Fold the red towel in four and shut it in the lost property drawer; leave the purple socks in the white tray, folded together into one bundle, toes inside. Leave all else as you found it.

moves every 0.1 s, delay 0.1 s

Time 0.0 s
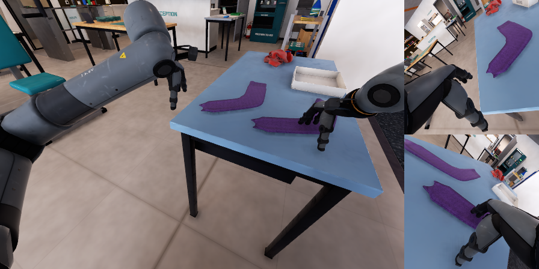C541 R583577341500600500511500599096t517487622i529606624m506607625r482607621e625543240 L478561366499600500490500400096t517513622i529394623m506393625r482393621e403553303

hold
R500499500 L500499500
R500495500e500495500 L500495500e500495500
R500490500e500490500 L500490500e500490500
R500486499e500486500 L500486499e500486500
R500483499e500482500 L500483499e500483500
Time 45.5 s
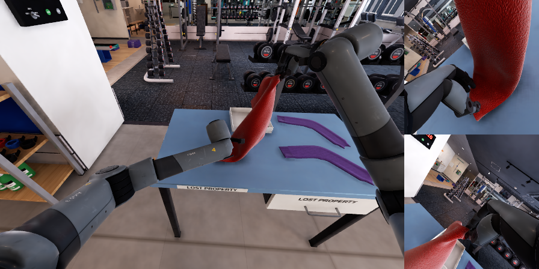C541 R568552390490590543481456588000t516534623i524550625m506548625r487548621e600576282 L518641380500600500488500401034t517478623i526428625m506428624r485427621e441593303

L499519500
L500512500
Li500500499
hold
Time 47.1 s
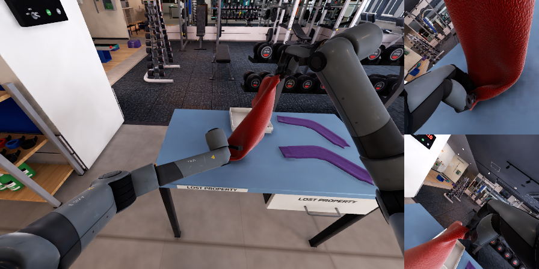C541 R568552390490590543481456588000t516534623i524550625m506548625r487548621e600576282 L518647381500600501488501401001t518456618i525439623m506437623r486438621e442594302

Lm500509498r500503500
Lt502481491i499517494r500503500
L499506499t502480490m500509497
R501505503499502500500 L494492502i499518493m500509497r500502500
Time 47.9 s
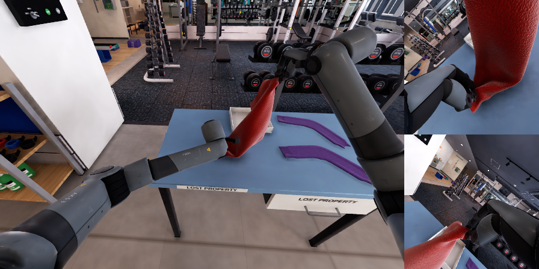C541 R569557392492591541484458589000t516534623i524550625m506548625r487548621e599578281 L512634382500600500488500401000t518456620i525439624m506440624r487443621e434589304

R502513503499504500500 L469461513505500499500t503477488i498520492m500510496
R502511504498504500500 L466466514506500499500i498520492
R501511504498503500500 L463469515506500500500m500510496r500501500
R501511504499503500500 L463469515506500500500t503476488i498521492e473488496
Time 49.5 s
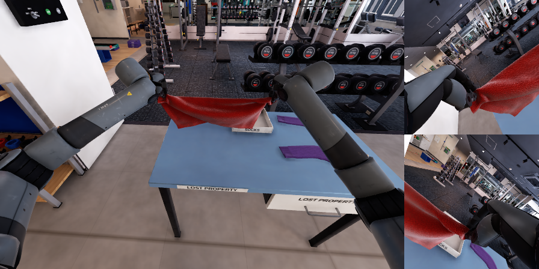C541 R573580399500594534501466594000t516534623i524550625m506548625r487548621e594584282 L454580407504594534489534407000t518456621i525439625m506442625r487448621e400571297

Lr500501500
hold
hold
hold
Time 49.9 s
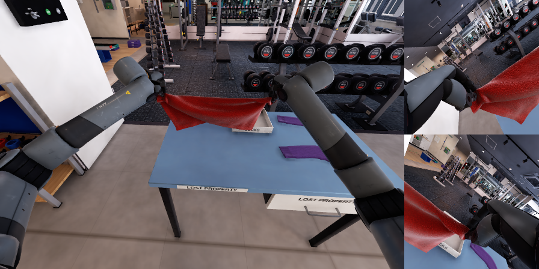C541 R572580399500594534501466594000t516534623i524550625m506548625r487548621e594583282 L453580407504594534489534407000t518456621i525439625m506442625r487448621e400571297

hold
hold
hold
hold
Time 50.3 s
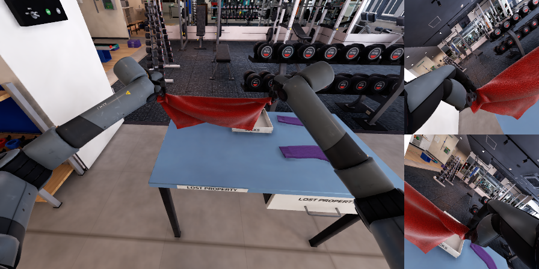C541 R572580399500594534501466594000t516534623i524550625m506548625r487548621e594583282 L454580407504594534489534407000t518456621i525439625m506442625r487448621e400571297

hold
hold
hold
hold
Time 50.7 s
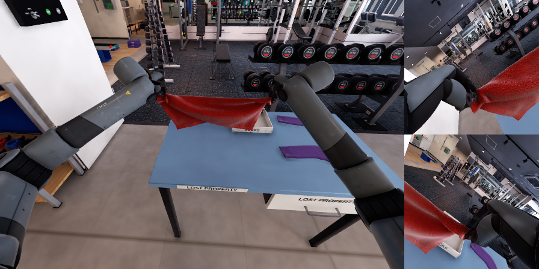C541 R572580399500594534501466594000t516534623i524550625m506548625r487548621e594583282 L454580407504594534489534407000t518456621i525439625m506442625r487448621e400571297

hold
hold
hold
hold
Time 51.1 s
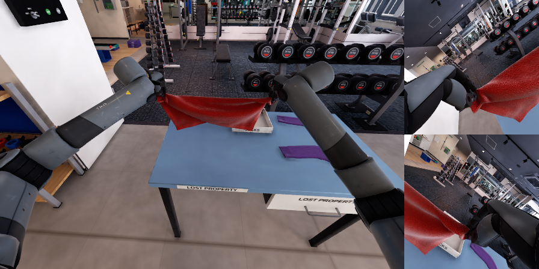C541 R572580399500594534501466594000t516534623i524550625m506548625r487548621e594583282 L454580407504594534489534407000t518456621i525439625m506442625r487448621e400571297

hold
hold
hold
hold
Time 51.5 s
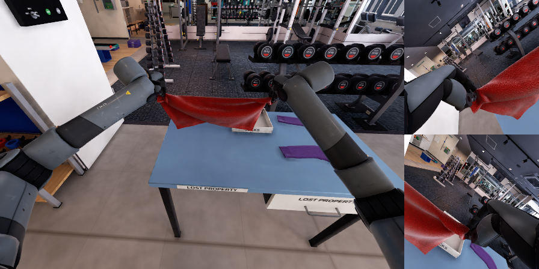C541 R572580399500594534501466594000t516534623i524550625m506548625r487548621e594583282 L454580407504594534489534407000t518456621i525439625m506442625r487448621e400571297

hold
hold
hold
hold
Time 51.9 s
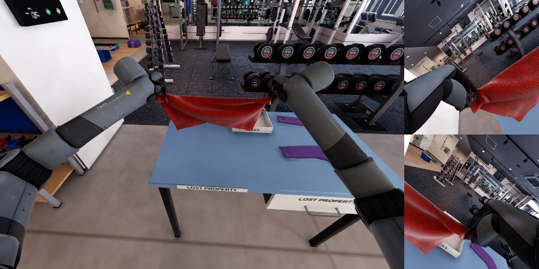C541 R572580399500594534501466594000t516534623i524550625m506548625r487548621e594583282 L454580407504594534489534407000t518456621i525439625m506442625r487448621e400571297

hold
hold
hold
hold
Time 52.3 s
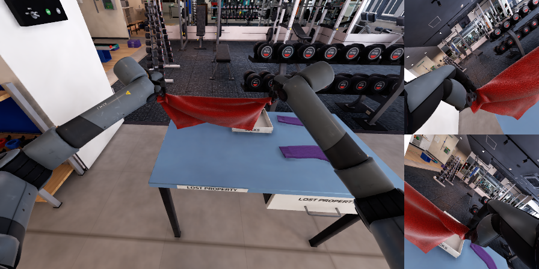C541 R572580399500594534501466594000t516534623i524550625m506548625r487548621e594583282 L454580407504594534489534407000t518456621i525439625m506442625r487448621e400571297

hold
hold
R500518491497501500500 L499518491498500501500
R499536481495502500500 L498536481495499501500
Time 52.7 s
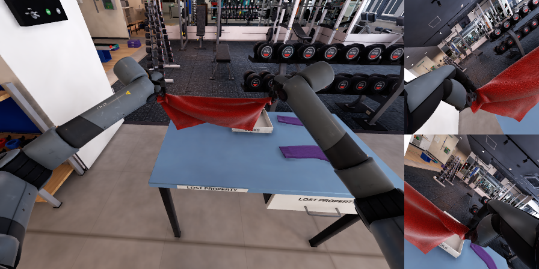C541 R572580399500594534501466594000t516534623i524550625m506548625r487548621e595585281 L454580407504594534489534406000t518456621i525439625m506442625r487448621e400572296

R499544477494503500500 L498543477494498500500
R499541477494502500500 L498541478494497500500
R499542476494502500500e506517479 L498542477494497501500
R499542475494502500500e507515478 L498541475494498501500
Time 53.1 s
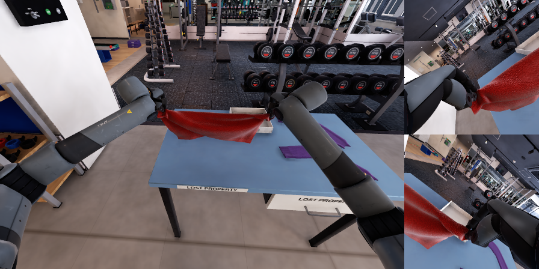C541 R572599389501597526504474597000t516534623i524549625m506548625r487548621e597594272 L453599397502597525492525404000t518456621i525440625m506442625r487448621e396579290

R499539473494502501500 L497538472495499501500
R498536469495501501500 L497536470496499500500
R498534466496500500500 L497535467496500500500e487508478
R498533466497500500500 L497533466497500500500e487506478
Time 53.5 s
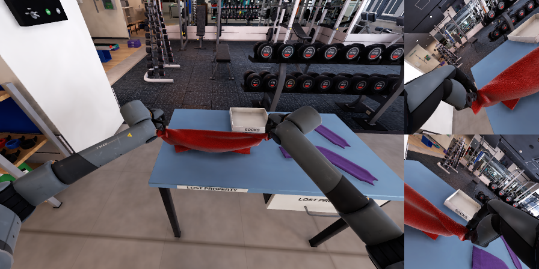C541 R571616376501598518507482598000t516534623i524549625m506548625r487548621e600601260 L452616384501598518494518402000t518456621i525440625m506442625r487448621e391583281

R498533466497500500500 L498533465497500500500e488506477
R498534465496499500500 L498534465496500500500
R498533465496500501500 L497533466496500501500
R498534465496500501500 L497533466497500501500
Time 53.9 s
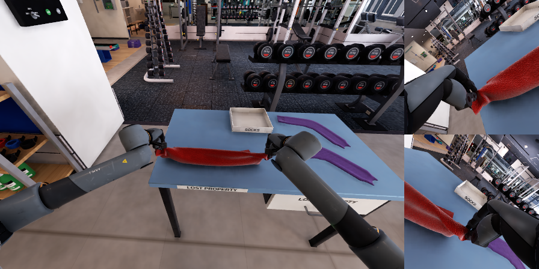C541 R570631360501599514506486599000t516533623i524549625m506548625r487548621e601607246 L451631369501599513493513401000t518456621i525440625m506442625r487448621e386587270

R497533466496500500500 L497533466497500500500
R497531468496500500500 L498531468497500500500
R499519480 L499520480
R500507493 L500507493499500500500
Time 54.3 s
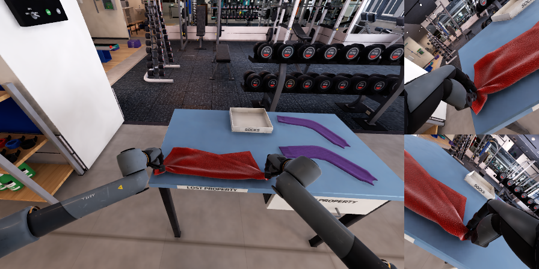C541 R569644346500600509507491599000t516533623i524549625m506548625r487548621e601609234 L450644354501600509493509401000t518456621i525440625m506442625r487448621e384590262

L500501500499500500500
hold
hold
hold
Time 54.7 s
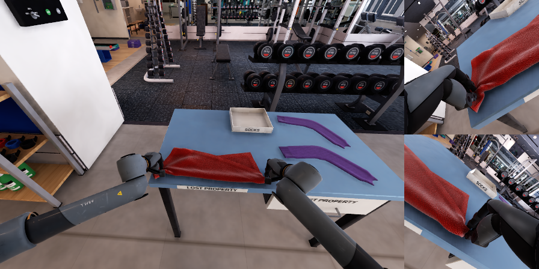C541 R569645346500600509507491599000t516533623i524549625m506548625r487548621e601609234 L450645354501600509493509401000t518456621i525440625m506442625r487448621e384590261

L499498487499500500500
L499497474498500501500e490490488
L499496467498500501500
L499496469498500500500
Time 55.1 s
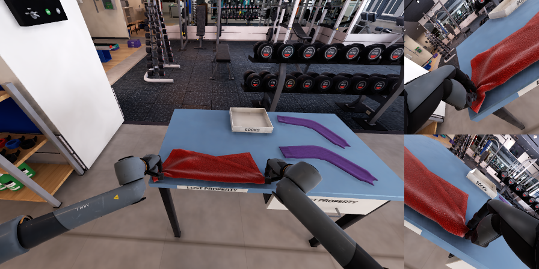C541 R569645346500600509507491599000t516533623i524549625m506548625r487548620e601609234 L450644346500600507493507400000t518456621i525440625m506442625r487448621e380586257

L499498481498500500500
hold
L500500500
hold
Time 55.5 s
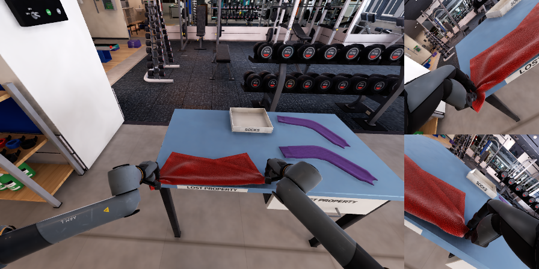C541 R569645346500600509507491599000t516533623i524549625m506548625r487548620e601609234 L449643340500600505493505400000t518456621i525440625m506442625r487448621e379585254

hold
L500496500
L500492500t502483492i499516493m500506496r500495500
L501491501t500504500i500501498m500495499r499486501
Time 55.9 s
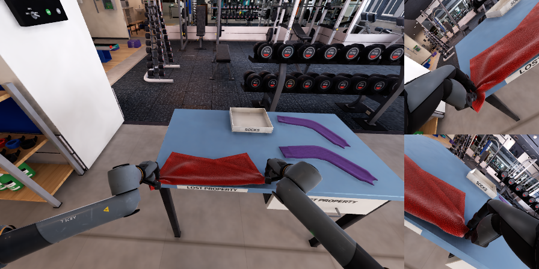C541 R569645346500600509507491599000t516533623i524549625m506548625r487548620e601609234 L449642340500600505493505400000t518456621i525440625m506442625r487448621e379584255

L501492502t499520503i501489500m500487500r498482501
L501493504t499524503i501487500m500486500r499488499
L503493508t499520502i501488500r499491499
L507493518499503500500t499508501i500495500m500496500
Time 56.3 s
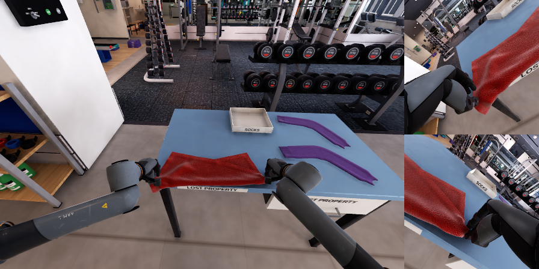C541 R569645346500600509507491599000t516533623i524549625m506548625r487548620e601609234 L450639341500600505493505400030t517475623i526429625m506429625r485431621e379583257

L511493530499507500500i500499500
L514493539499508500500
L516494543498508500500t500499500i500501500
L517494544498509500500e520500538
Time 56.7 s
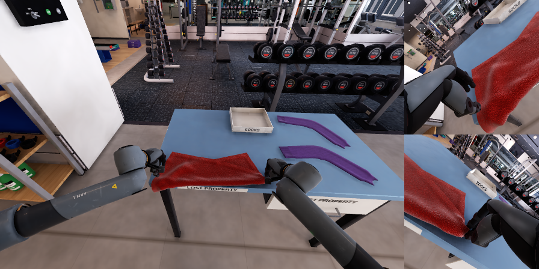C541 R569645346501600509507491599000t516533623i524549625m506548625r487548620e601609234 L455636355500600503484503401037t517480624i526426625m506426625r485427621e385586270

L517494544499509500500
L516494544499508500500
L515495541499508500500
L509496526
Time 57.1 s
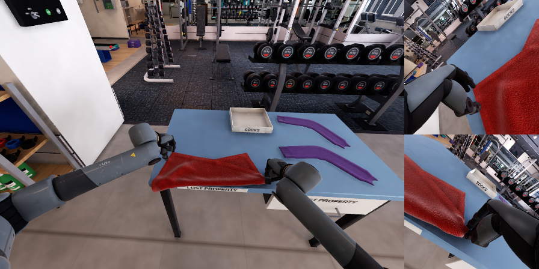C541 R569645346501600509507491599000t516533623i524549625m506548625r487548620e601609234 L461634372500600500473500404036t517479624i526427625m506426625r485427621e393585282

L503498509
L499500499500500500500
hold
L500500500
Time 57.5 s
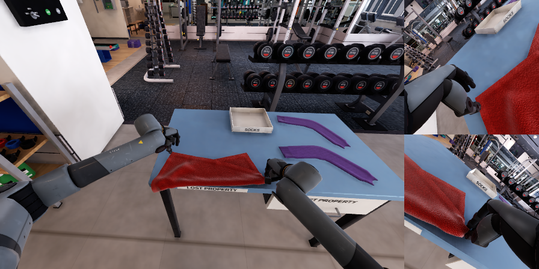C541 R569645346500600509507491599000t516533623i524549625m506548625r487548620e601609234 L463633379500600500469500405036t517479624i526427625m506426625r485427621e397585287

L500502501
L498513500
L496525499500499500500
L496530499500498500500
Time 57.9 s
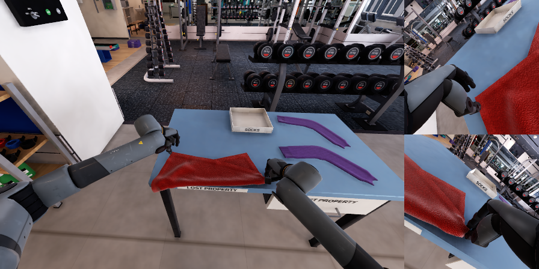C541 R569645346500600509507491599000t516533623i524549625m506548625r487548620e601609234 L462637378500600499469499405036t517479624i526427625m506426625r485427621e397587286

L497528499
L498520500
L499513499
L500506499
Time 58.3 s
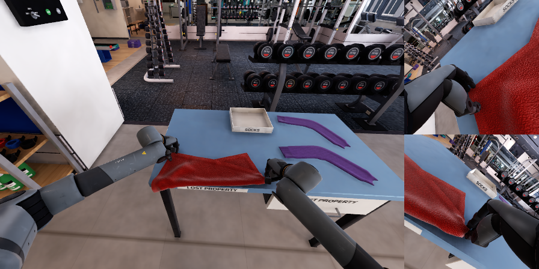C541 R569645346500600509507491599000t516533623i524549625m506548625r487548620e601609234 L461647379500600500471500404036t517480624i526428625m506427624r485427621e399590285

hold
hold
Lt501497500i500503500m500502500r500503500
Lt501494500i500505500m500505500r500505500
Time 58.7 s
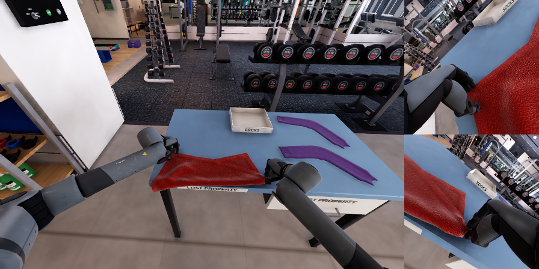C541 R569645346500600509507491599000t516533623i524549625m506548625r487548620e601609234 L461647379500600500471500404036t516479624i526428625m506427624r485427621e399590285

hold
L499506500t501494500i499505500m500504501r500505500
Lt500494500i499505500m500504501r500505500
Lt500494500i499505500m500505500r500505500
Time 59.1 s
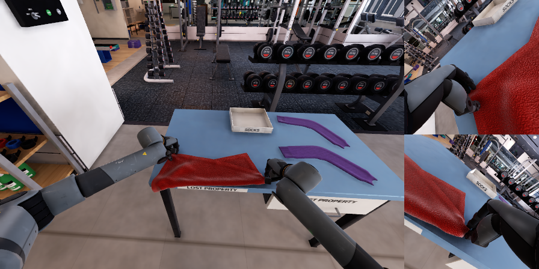C541 R569645346500600509507491599000t516533623i524549625m506548625r487548620e601609234 L461647379500600500470500404027t517476624i525433625m506432625r486433621e399590285

Lt500494500i499506500m500506500r500505500
Lt501493500i499506500m500505500r500505500
Lt501493499i499506500m500505500r500505500
Lt501492499i499506500m500505500r500505500
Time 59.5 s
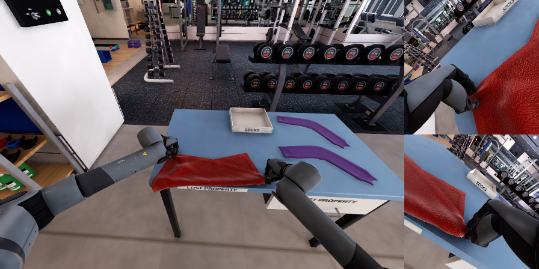C541 R569645346500600509507491599000t516533623i524549625m506548625r487548621e601610234 L461647379500600500471500404015t516471624i525440625m506439625r486440621e399590285

Lt501493499i499507499m500505500r500505500
Li499507500m500505500r500505500
Lt500495500i499506500m500505500r500505500
Lt500499500i499507499m500505500r500505500
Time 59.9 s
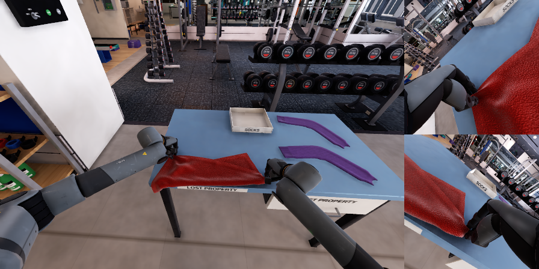C541 R569645346500600509507491599000t516533623i524549625m506548625r487548621e601609234 L461647379500600500470500404004t517466624i524446626m506445625r487446621e399590285

Lm500506499r500506500
Li500503499m500506499
Lt501489497i499506498m500502499
Lt503475492i499513495m500505497
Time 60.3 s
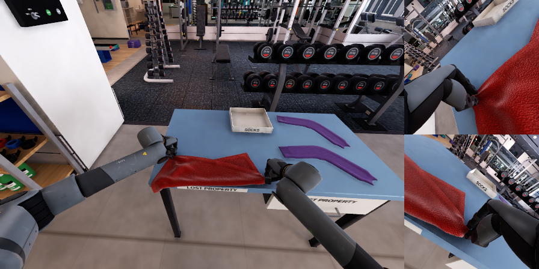C541 R569645346500600509507491599000t516533623i524549625m506548625r487548621e601609234 L461647379500600500470500404001t516467624i524449625m506449625r487452621e399590285

Lt505464484i498520491m500508495
Lt505461481i498523489m500510494
hold
hold
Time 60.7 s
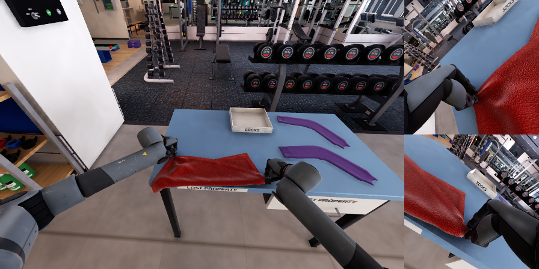C541 R569645346500600509507491599000t516533623i524549625m506548625r487548620e601609234 L461647379500600500471500404000t516464624i524449625m506449624r487452621e399591285

R500481507 L498486503t506462481m500511494
R500461514 L498466507
R500452519 L498452512501500500500e495479511
R500455520500500500500 L498452512501499500500e496479511
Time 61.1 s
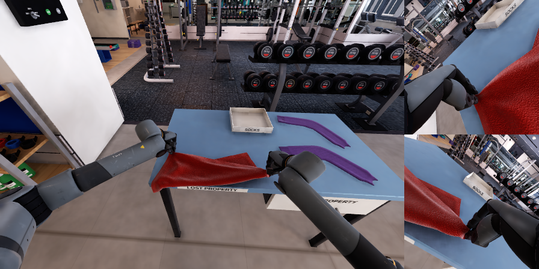C541 R569631350500600509507491599000t516533623i524549625m506548625r487548620e603607241 L461635381500600500471500404000t516464624i524449625m506449624r487453621e398585287

R501458525503499499500 L498455514503498499500i498524488e498483509
R501462529505499499500 L498460517506498498500
R501464533505499500500 L497463519507497499500
R500465534505499500500 L497465520507497499500
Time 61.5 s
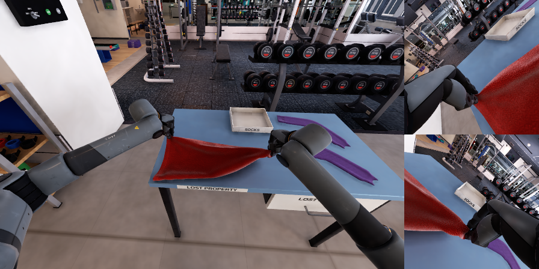C541 R570614363501599514505486599000t516533623i524549625m506548625r487548620e602602255 L460616389501600508474508404000t516464624i524449625m506449624r487453621e397579291

R500466535506499500500 L497465520507497498500
R500466535506499500500 L497465520507497498500
R501466535506499500500 L497464520507496499500
R500466534506499500500 L497465520507496499500
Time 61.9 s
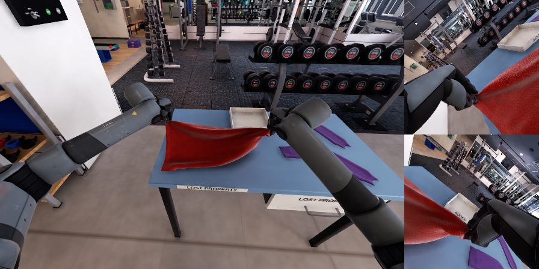C541 R570599379501598522504478597000t516534623i524549625m506548625r487548620e599595268 L459601398503598518480518404000t516464624i524449625m506449624r487453621e400576295

R500467534506499500500e493480526 L497465520507497499500
R501466535506499500500 L497464520507497498500
R501465535507499500500 L497464520508497498500m500511494
R500466534507499499500 L498465519508497499500
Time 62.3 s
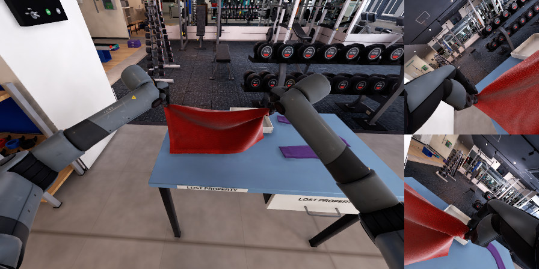C541 R570584395500595530502470595000t516534623i524550625m506548625r487548620e595586280 L457585407504596529485529405000t516464624i524449625m506449625r487453621e403572299

R500466534506499499500 L497465519507496499500
R501468532506499500500 L497467519506496499500e508485509
R501480520 L499480512504498499500e505490506
L499493503
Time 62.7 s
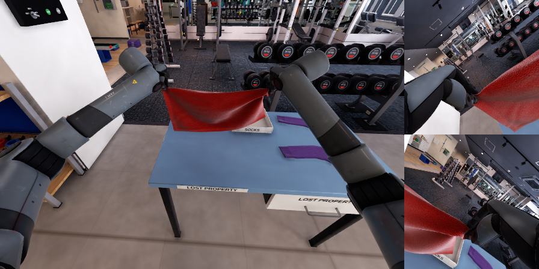C541 R570572407500593537501463593000t516534623i524550625m506548625r487548620e590577289 L456573415504593537490537408000t516463624i524449625m506449625r487453621e407567302

L500499499
hold
hold
hold
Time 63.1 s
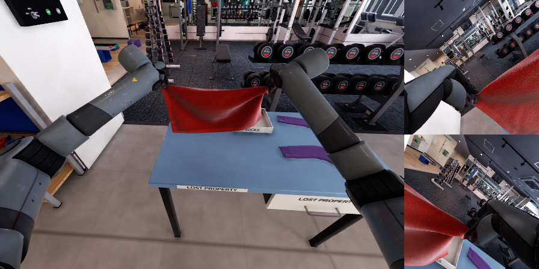C541 R570572408500593537501463593000t516534623i524550625m506548625r487548620e590577289 L456572415504593537490537408000t516463624i524449625m506449625r487453621e406567303

R499514489498502500500 L499515489498498500500
R498528477496503500500 L498528477496497500500
R499534471495503500500 L498532471495497501500
R499531470495503500500 L498530470495497501500
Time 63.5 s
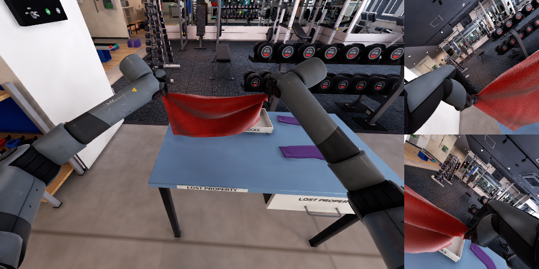C541 R570582400502594533504467594000t516534623i524550625m506548625r487548620e593584283 L456582407502594533492533406000t516463624i524449625m506449625r487453621e402571298

R498530469495502500500 L498530469495498500500
R498529468495501501500 L497529468495499500500
R498528467495500501500 L497528467496500500500
R498528466496500500500e512515473 L497527467496500501500e483506479
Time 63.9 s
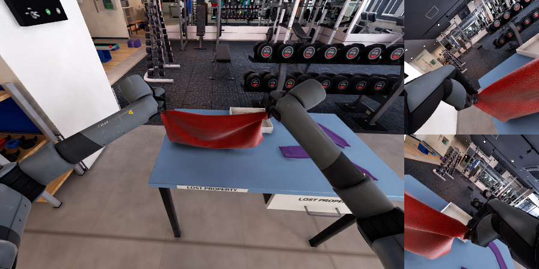C541 R569595385502596526506473596000t516534623i524550625m506548625r487548620e597593273 L455595393502596527494527404000t515464624i524449625m506449625r487453621e395577289

R498527466496500500500 L498527466496500501500e484504480
R498526465495500500500 L498526466495500500500
R498524464495499501500 L497523465495500500500
R498521463495499501500 L497520463495500501500
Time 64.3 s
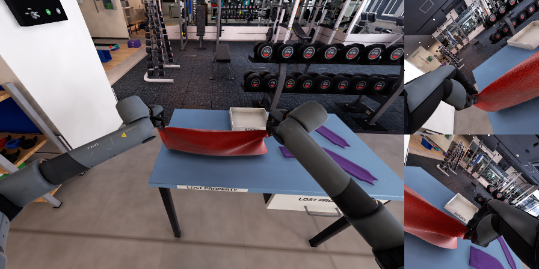C541 R568606370501598521506479598000t516534623i524549625m506548625r487548620e601599260 L454606377501598520494520402000t515464624i524449625m506449625r487453621e388579280

R498518461494500500500 L497518461495500501500
R498515463495500500500 L497515463495500500500
R499509477496500500500 L499509477
L500503492
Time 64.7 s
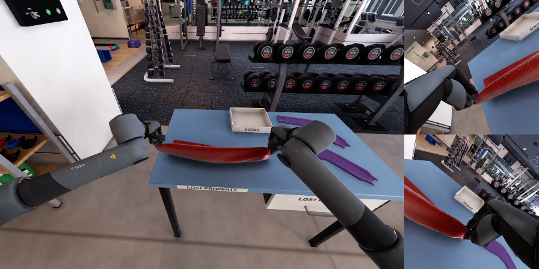C541 R567612356501599515506485599000t516534623i524549625m506548625r487548620e604603250 L453613363501599515494515401000t515464624i524449625m506449625r487453621e383579272

R500501501
hold
L500500501499500500500
hold
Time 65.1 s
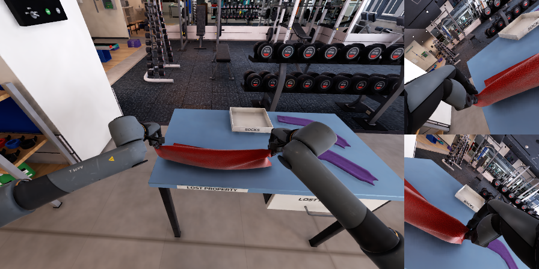C541 R567612355501599514506486599000t516534623i524549625m506548625r487548620e604603250 L453613363501599514494514401000t515464624i524449625m506449625r487453621e383579272

R500499499
hold
hold
hold
